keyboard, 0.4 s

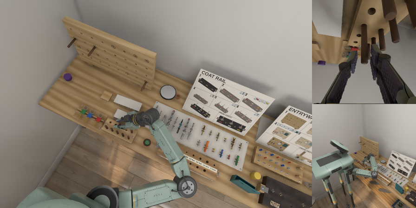R -145 1007 310, -71 70 5, -8 0 -100, 26. Base. Camera 1100, 6 92 40, 100 -7 0

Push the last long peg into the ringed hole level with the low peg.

> f18
